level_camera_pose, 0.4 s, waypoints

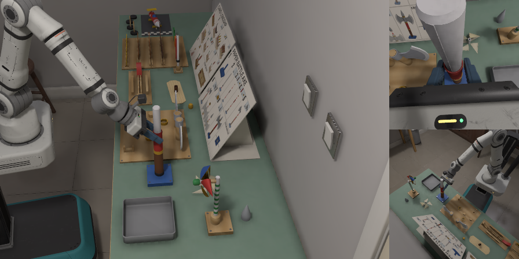R -111 986 1231, 72 69 8, 11 0 -99, 37. Base. Camera 1167, 1 61 79, 100 -1 0
R472747558572569508511500401037 B500500500

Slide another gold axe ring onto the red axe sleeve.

R471746558572569509512501401047
